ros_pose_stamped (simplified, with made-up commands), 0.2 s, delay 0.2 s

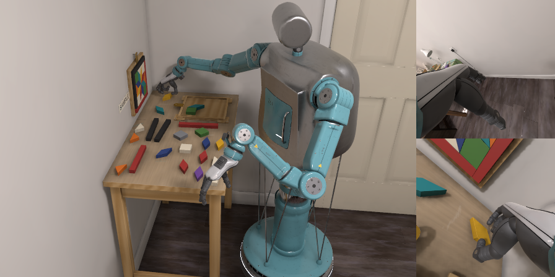R 339 -789 21, 0 0 -100, 82 -57 0, 26, tips 17 19 106, 16 75 108, 6 43 74. L 507 242 149, 0 0 -100, -95 -31 0, 96, tips 15 12 123, 21 -106 124, 4 -106 125. Base. Camera 966 1262 1052, -33 -78 -53, -92 39 0
right_pose: {position: {x: 0.3390, y: -0.7888, z: 0.0211}, orientation: {x: -0.887, y: -0.463, z: 0.001, w: 0.002}}
right_gripper: {position: 0.0257}
right_thumb: {thumb_x: 0.0166, thumb_y: 0.0187, thumb_z: 0.1063}
right_index: {index_x: 0.0164, index_y: 0.0753, index_z: 0.1079}
right_middle: {middle_x: 0.0062, middle_y: 0.0434, middle_z: 0.0743}
left_pose: {position: {x: 0.5073, y: 0.2417, z: 0.1485}, orientation: {x: 0.808, y: -0.589, z: -0.001, w: 0.000}}
left_gripper: {position: 0.0960}
left_thumb: {thumb_x: 0.0152, thumb_y: 0.0120, thumb_z: 0.1231}
left_index: {index_x: 0.0212, index_y: -0.1056, index_z: 0.1242}
left_middle: {middle_x: 0.0041, middle_y: -0.1062, middle_z: 0.1253}
base: {forward: 0.0000, left: 0.0000, turn_left: 0.000}

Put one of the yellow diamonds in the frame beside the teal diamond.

right_pose: {position: {x: 0.3391, y: -0.7882, z: 0.0102}, orientation: {x: -0.886, y: -0.464, z: 0.003, w: -0.001}}
right_gripper: {position: 0.0125}
right_thumb: {thumb_x: 0.0175, thumb_y: 0.0300, thumb_z: 0.1063}
right_index: {index_x: 0.0175, index_y: 0.0683, index_z: 0.1073}
right_middle: {middle_x: 0.0062, middle_y: 0.0444, middle_z: 0.0743}
